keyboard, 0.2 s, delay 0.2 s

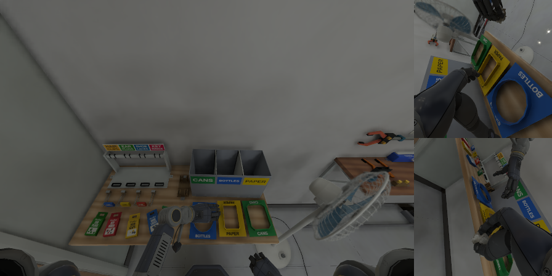R 210 806 75, 0 90 44, -79 -27 55, 14, tips 16 27 125, 21 55 126, 4 57 126, -13 51 123, -28 51 109. L -18 744 255, 2 90 44, -100 0 4, 96, tips 15 26 115, 21 -119 116, 4 -120 117, -12 -120 113, -28 -117 92. Base. Head 0 42. Camera 1649, 0 67 74, 100 0 0

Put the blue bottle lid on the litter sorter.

R> x14 L> a1 f1
